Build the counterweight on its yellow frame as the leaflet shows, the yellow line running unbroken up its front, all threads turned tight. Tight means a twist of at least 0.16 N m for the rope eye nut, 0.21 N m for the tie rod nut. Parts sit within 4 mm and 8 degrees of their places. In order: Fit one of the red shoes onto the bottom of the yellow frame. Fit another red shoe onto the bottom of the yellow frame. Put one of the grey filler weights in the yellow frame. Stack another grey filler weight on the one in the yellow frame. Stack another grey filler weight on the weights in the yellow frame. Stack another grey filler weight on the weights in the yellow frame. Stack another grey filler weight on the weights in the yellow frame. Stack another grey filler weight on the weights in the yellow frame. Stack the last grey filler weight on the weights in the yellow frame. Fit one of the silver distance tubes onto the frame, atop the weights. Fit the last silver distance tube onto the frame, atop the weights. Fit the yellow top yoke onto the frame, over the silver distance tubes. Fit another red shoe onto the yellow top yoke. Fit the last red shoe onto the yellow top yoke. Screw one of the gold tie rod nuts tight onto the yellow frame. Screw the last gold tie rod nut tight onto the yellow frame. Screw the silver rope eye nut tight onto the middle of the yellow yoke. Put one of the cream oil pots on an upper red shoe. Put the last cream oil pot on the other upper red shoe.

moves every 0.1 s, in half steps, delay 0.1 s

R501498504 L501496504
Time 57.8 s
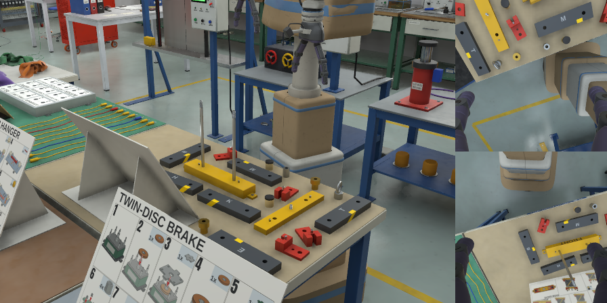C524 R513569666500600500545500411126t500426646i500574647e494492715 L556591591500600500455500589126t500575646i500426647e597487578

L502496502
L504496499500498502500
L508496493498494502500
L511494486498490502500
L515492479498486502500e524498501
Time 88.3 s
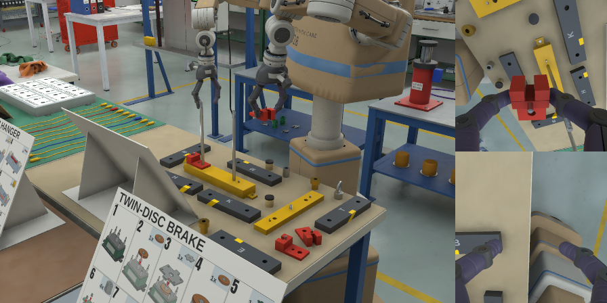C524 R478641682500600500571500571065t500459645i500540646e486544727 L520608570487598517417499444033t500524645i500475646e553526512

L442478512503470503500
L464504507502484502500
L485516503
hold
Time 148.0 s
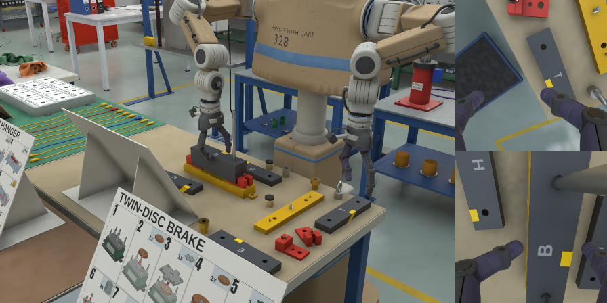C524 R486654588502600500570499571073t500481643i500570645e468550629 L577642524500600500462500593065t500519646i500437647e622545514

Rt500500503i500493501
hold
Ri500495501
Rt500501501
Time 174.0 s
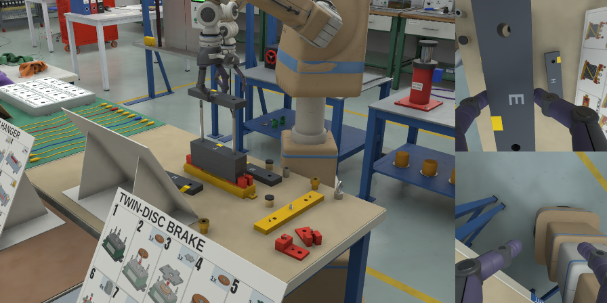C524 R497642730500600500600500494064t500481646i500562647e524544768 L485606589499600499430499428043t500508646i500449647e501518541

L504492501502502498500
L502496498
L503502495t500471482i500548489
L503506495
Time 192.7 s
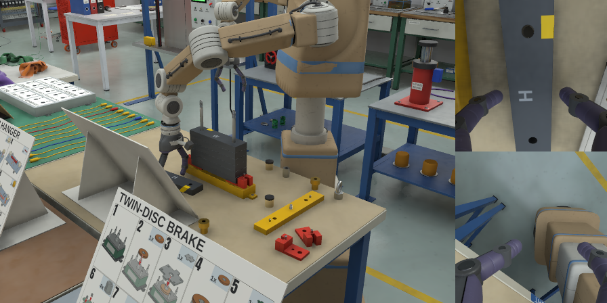C524 R497642730500600500600500494064t500481646i500562647e524544768 L455673589501600500439501421065t500541646i500459647e487567562

hold
hold
hold
Lt500495500i500505500
hold
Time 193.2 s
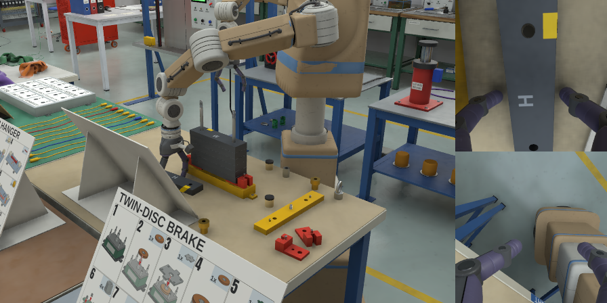C524 R497642730500600500600500494064t500481646i500562647e524544768 L455674589500600500439500421064t500541646i500460647e487567562

Lt500495500i500505500
Lt500495500i500505500
Lt500495500i500505500
Lt500495500i500505500
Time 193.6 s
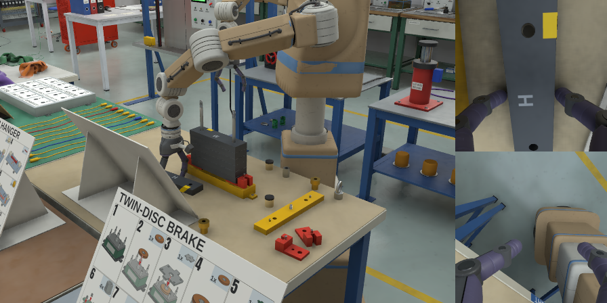C524 R497642730500600500600500494064t500481646i500562647e524544768 L455674589500600500439500421052t500534646i500466647e487567562

Lt500498500i500505500
Lt500499500i500501500
Lt500488497i500517496
Lt500476492i500533488
Lt500468487i500544479
Lt500469488i500543480
Lt500469488i500544480
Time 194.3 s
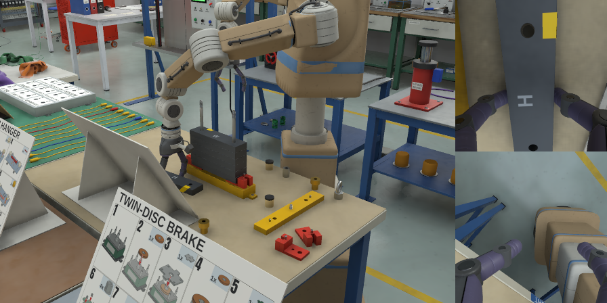C524 R497642730500600500600500494064t500481646i500562647e524544768 L455674589500600500439501421043t500530645i500470646e487567562

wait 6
L504480501
L504460501500502500500
L500426500500516502500
L498392498500532502500
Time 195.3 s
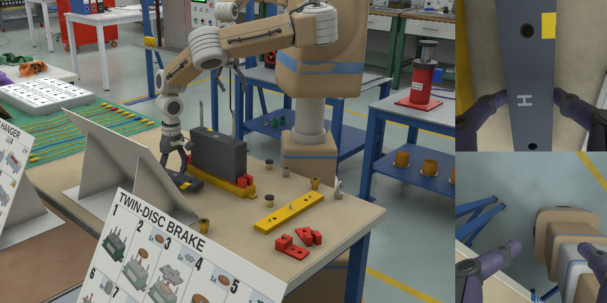C524 R497642730501600500600499494064t500481646i500562647e524544768 L455668589500600500436500423043t500529645i500470647e487562560

L498384498500552500500
L497394497500566500500e501430486
Re497500497 L497408497500572500500e503448495
L495412497500574500500e504450499
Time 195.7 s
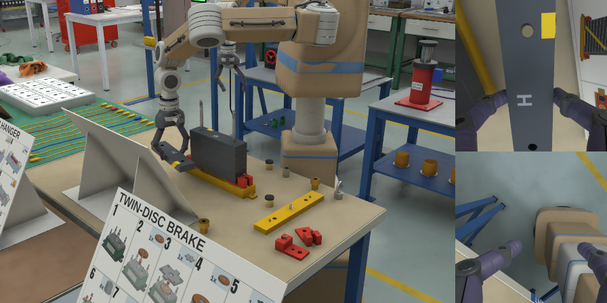C524 R497642730500600500600500494064t500481646i500562647e524544768 L454648589499600500409500458043t500529645i500470647e487548555

L497420497500574500500e505448505
L498424498500572500500e507452506
L501428496500572500500e507458508
L501428496500572500500e509454508
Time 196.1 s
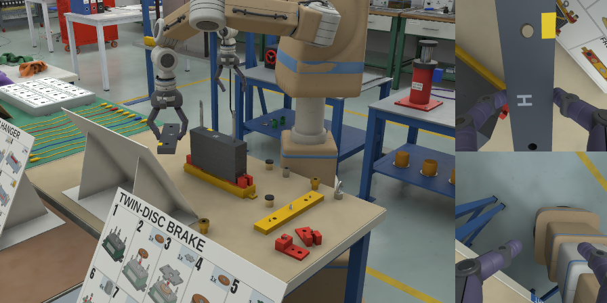C524 R497642730500600500600500494064t500481646i500562647e524544768 L453634588500600500401500511043t500529645i500470647e489538554

L501428496500574500500e510452508
L504430499500574500500i500545478e509464506
L506432499500572500500e511464504
L511432498500572500500e515456505
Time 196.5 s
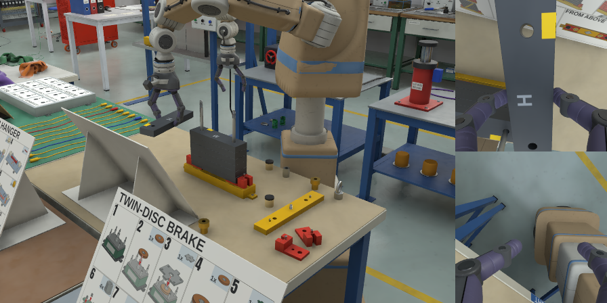C524 R497642730500600500600500494064t500481646i500562647e524544768 L453621588500600500420500560043t500529645i500470647e491529554

L517432498500574500500e520450504
L523434499500572500500e520452504
L531442500498570500500e519464498
L536446502498570500500
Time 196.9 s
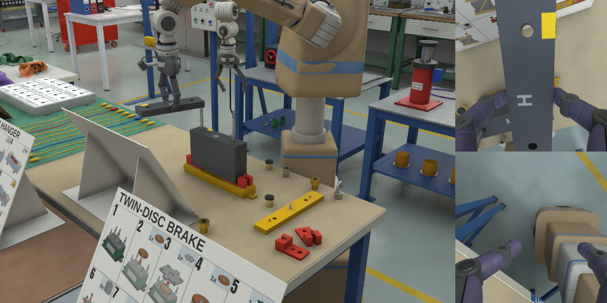C524 R497642730500600500600500494064t500481646i500562647e524544768 L457609588499600500461500592043t500529645i500470647e496519552

L550452505500572500500
L564458508500574500500
L568464508498574500500
L570474509498574498500
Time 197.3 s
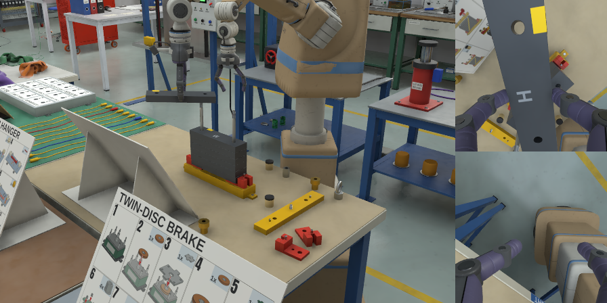C524 R498642730500600500600500494064t500481646i500562647e524544768 L468602589499600500514501599043t500529645i500469647e501513548

L576482510498574498500
L582488509500572498500
L580498509500564500500
L568506508500550500500
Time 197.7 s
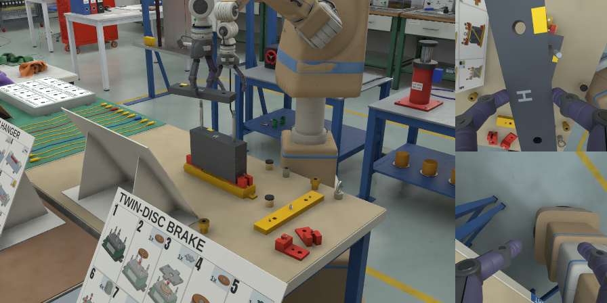C524 R497642730500600500600500494064t500481646i500562647e524544768 L484602591499600500561501579043t500529645i500469647e505509545

L546514506500528498500
L522518505500510498500
L506510501
hold
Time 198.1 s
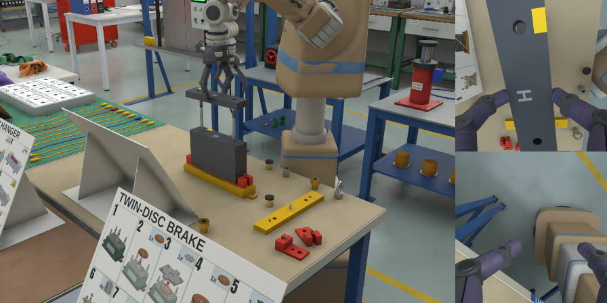C524 R497642730500600500600499494064t500481646i500562647e524544768 L489607592499600499571501571043t500529645i500469647e504511546

hold
hold
L504494501500510500500
L504498501500518500500e496500507
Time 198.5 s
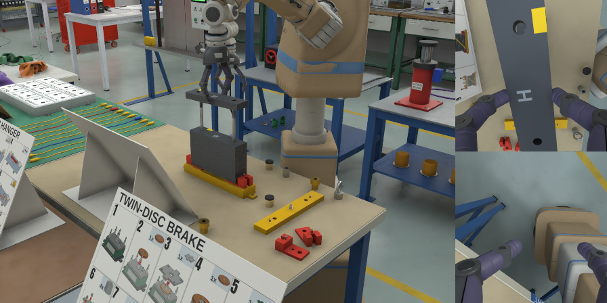C524 R497642730500600500600500494064t500481646i500562647e524544768 L490607592499600500573501569043t500529645i500469647e504511545

L502496500500514500500
hold
hold
hold
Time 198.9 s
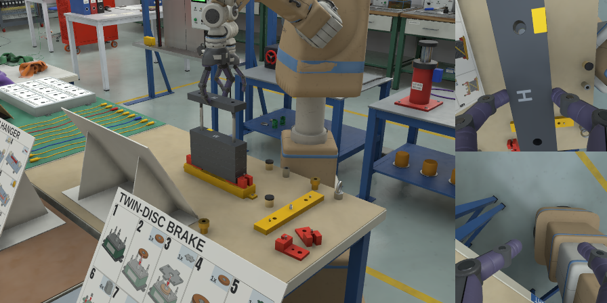C524 R497642730500600500600500494064t500481646i500562647e523544768 L489608592500600499577501564043t500529645i500469647e503511546

L507484497502500502500
L509480496
L507482495502500502500
hold
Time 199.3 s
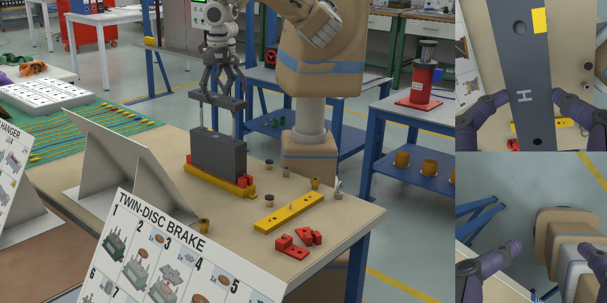C524 R497642730500600500600500494064t500481646i500562647e524544768 L490606592499600500577501564043t500529645i500469647e504510544

hold
hold
hold
L504494499
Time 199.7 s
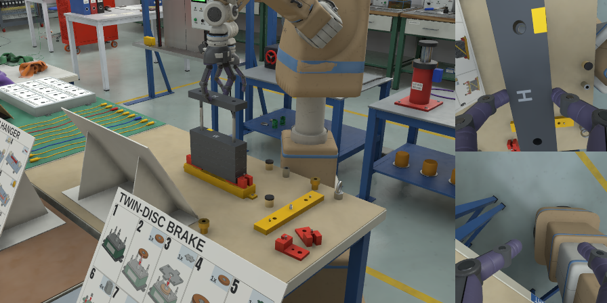C524 R497642730500600500600500494064t500481646i500562647e523544768 L490606592498600500577501564043t500529645i500469647e504511544

L504498499500502500500
L502498498
hold
L502490500502500502500
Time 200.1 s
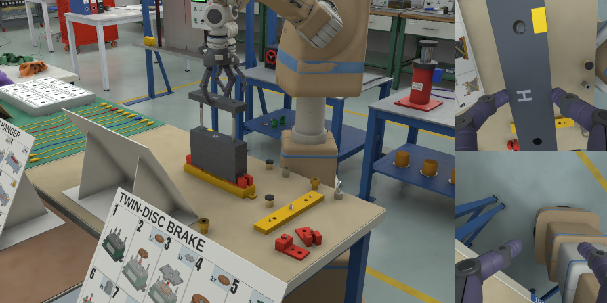C524 R497642730500600500600500494064t500481646i500562647e523544768 L490608592499600500577501564043t500529645i500469647e504511544

hold
hold
L502494498
L502500498
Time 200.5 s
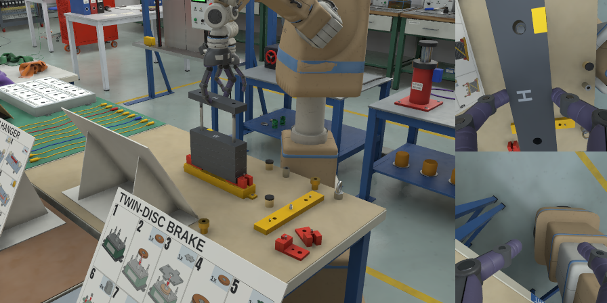C524 R497642730500600500600500494064t500481646i500562647e524544768 L490608592498600501577501564043t500529645i500469647e504512544

L502502500
L504502501
hold
hold
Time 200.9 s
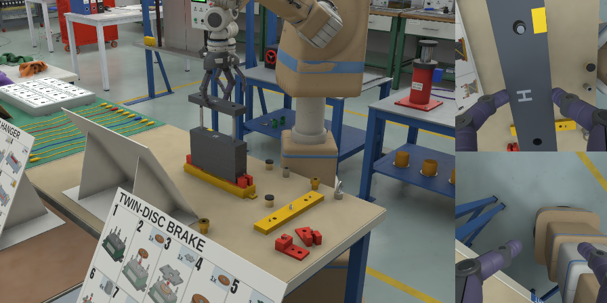C524 R497642730500600500600500494064t500481646i500562647e523544768 L490611592498600501577501564043t500529645i500469647e502513545

hold
L502510498e494510511
L500532498e483524513
L500554498e472540514
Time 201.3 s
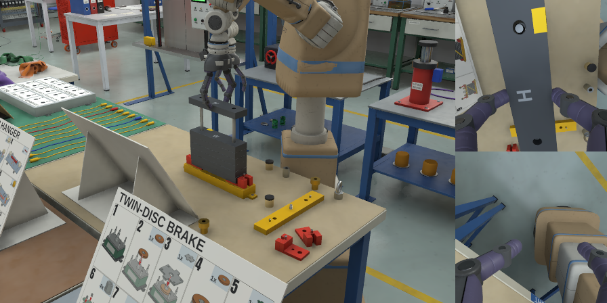C524 R497642730500600500600500494064t500481646i500562647e524544768 L490615592498600501577501564043t500529645i500469647e500515546

L502562498502498500500e468550516
L504560499t500471489i500545477e472548514
L502544500t500470488i500545478e481538512
L502526498e490524510
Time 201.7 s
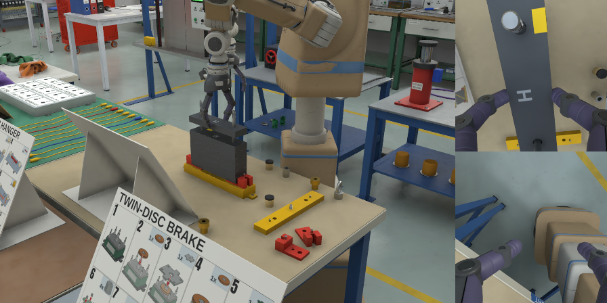C524 R497642730500600500600500494064t500481646i500562647e524544768 L490629592499600501577500564043t500529645i500470647e494525548

L502512498e494514507
L502506498e497510505
L502504500e497512505
Le499506504
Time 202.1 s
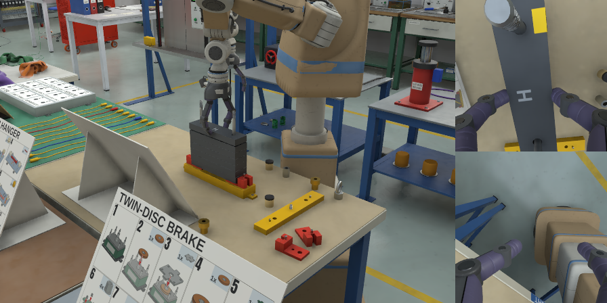C524 R497642730500600500600500494064t500481646i500562647e524544768 L490633592498600501577501564043t500529645i500469647e493528549

hold
hold
L502500498t500484495i500525492
Lt500501500i500501500
L502498498t500502500i500498500
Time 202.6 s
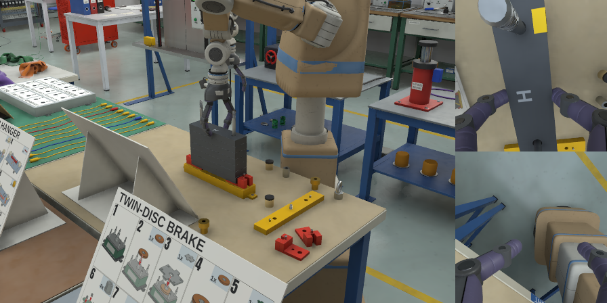C524 R497642730500600500600500494064t500481646i500562647e524544768 L490633592498600501577501564045t500530645i500468647e493529549

L502498498t500504500i500496500
Lt500507500i500493500
Lt500507500i500494499
Li500497499
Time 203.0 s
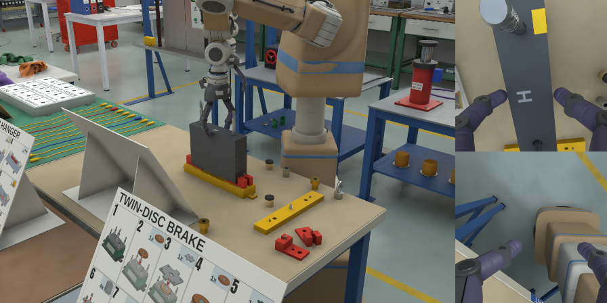C524 R497642730500600500600500494064t500481646i500562647e523544768 L490633592498600501577501564058t500537646i500462647e493529549

Lt500501501
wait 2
L502488498
L502468498
L501456494
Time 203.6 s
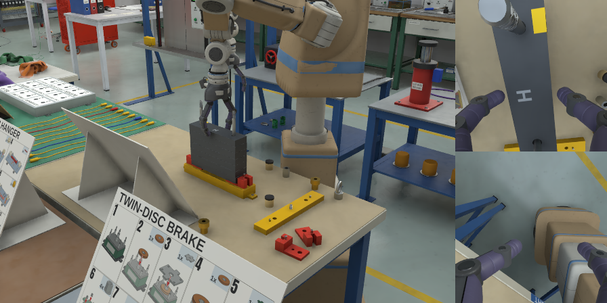C524 R497642730500600500600500494064t500481646i500562647e523544768 L490632592498600501577501564060t500538646i500462646e494527548

L497456487500498500500
L489468465498490500500
L480478432498478500500e526504434
L477490405500466498500e535530405
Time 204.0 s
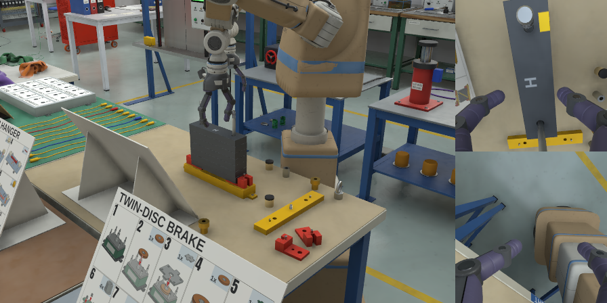C524 R497642730500600500600500494064t500481646i500562647e523544768 L488624587498600501574501568060t500538646i500462646e499523540

L483502388500456498500e545544395
L493512382500450500500e552542409
L501516380498444500500e561534415
L507518383498438500500e566534422
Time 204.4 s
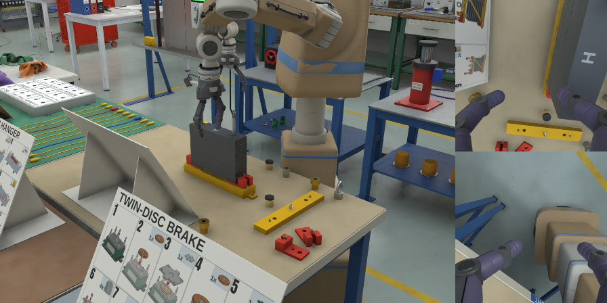C524 R497642730500600500600500494064t500481646i500562647e524544768 L485625564499600501548500588060t500538646i500462646e510532519

L511522384498434500500e568540431
L517524385498434500500e570540439
L521526384498432500500e573548446
L524526389498432500500e571550456
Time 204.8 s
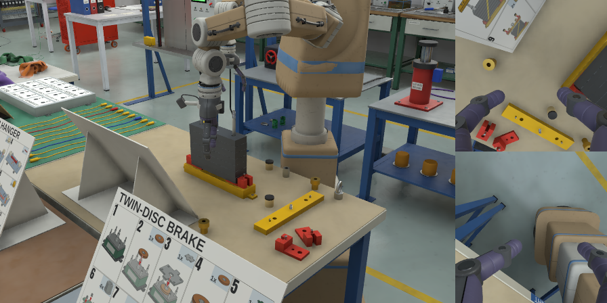C524 R497642730500600500600500494064t500481646i500562647e523544768 L487630539499600501502499600060t500538646i500462646e527541505

L526528389498432500500
L528528389498432500500
L532530390498434500500
L534530391496438501500
